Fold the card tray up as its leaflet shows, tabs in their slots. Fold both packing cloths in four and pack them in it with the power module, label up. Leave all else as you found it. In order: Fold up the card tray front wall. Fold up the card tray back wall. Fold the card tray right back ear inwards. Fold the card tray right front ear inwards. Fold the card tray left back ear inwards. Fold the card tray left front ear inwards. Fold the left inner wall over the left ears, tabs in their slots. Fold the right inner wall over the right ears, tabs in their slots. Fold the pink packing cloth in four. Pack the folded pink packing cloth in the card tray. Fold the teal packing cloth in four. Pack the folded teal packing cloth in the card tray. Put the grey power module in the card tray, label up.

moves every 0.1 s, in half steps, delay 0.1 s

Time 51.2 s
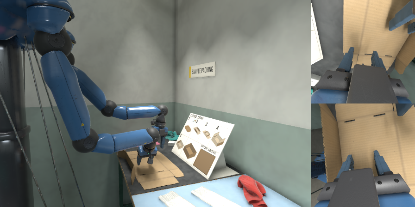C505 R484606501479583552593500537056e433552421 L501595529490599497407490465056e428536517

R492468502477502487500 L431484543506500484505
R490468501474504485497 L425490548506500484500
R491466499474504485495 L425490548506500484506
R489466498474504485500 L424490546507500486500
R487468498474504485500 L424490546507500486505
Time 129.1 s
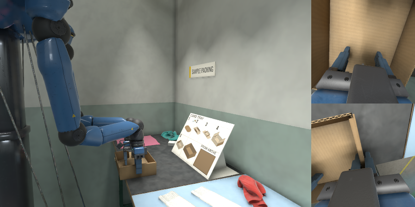C505 R479609470503600491530491405014e423544416 L467613507508597475405500470070e385544509

R499492494506502502518
R499488497509500504500
R500490500509500504500
R501494503506500502500 L500502500500500500500
hold
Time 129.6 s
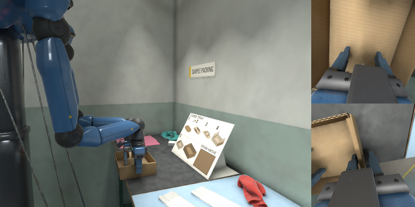C505 R478607469500600499529499404032e422544414 L467613507508597476405500470070e385544509

R500500500
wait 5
R498502499
R497502498
hold
hold
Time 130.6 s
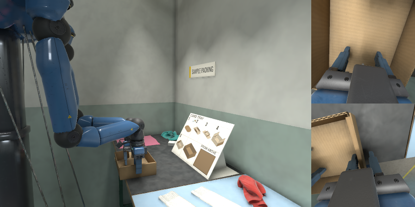C505 R478607469501600499529499404032e421544413 L467613507508597476405500470070e385544509

hold
R502478501 L500460500499492502490
R502454501 L500420500498482506480
R500446500 L500404500498478506500
R500452500500500500468 L498408503497478505470
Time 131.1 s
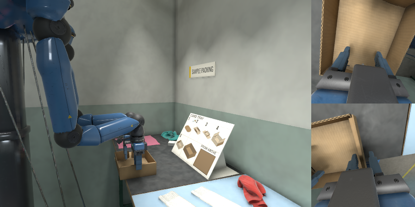C505 R478600469501600499529499404032e421544413 L467602507507597476408497462070e384544508

L486442517492474504500
R500498500 L477478535487472506476
L471496543484470506500
L473496544487470506490
L471496543487470506500
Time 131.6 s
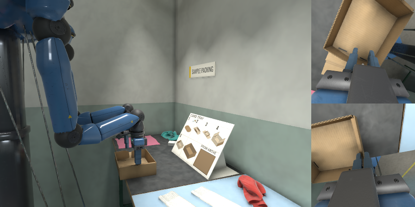C505 R478596469501600499529499404000e421544413 L462592516511594468423487438020e380544509

L471498543487470506490
L474498543487470506500
L474496543485470504490
L473496544485470504500
R500502500 L473498544486470507500
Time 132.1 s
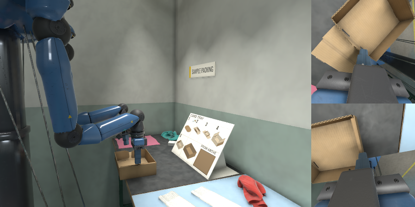C505 R478596469501600499529499404000e421544413 L455591526517590459442475422000e377545509

R500506500 L473506533483472508500
R500510500 L476514522480474508500
R500510500 L477518521480474508500
R500510500 L478518522480476508500
R500510500 L477516521480476508500
